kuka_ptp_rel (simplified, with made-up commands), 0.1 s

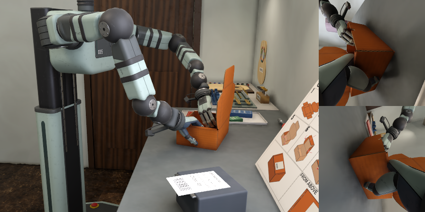R joints 100 22 9 92 -47 3 -110, 525 -105 22, 48 22 -85, 8 95 29, 4, tips 12 32 103, 18 47 104, 4 50 104, -10 53 102. L joints 79 42 73 95 20 5 -142, 538 95 19, 48 1 -87, -4 100 -1, 3, tips 11 -31 102, 19 -46 103, 4 -48 103, -10 -50 101. Torso joints 724. Base. Camera 737 -1059 390, -33 91 -25, 94 34 1

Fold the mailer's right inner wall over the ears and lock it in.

R: PTP_REL {A1 0.61, A2 -0.79, A3 -0.33, A4 0.33, A5 1.26, A6 0.52, A7 0.22}
R: GRIP(0.0)
L: PTP_REL {A1 -0.01, A2 0.00, A3 0.00, A4 -0.05, A5 -0.01, A6 -0.05, A7 -0.01}
L: GRIP(0.5)
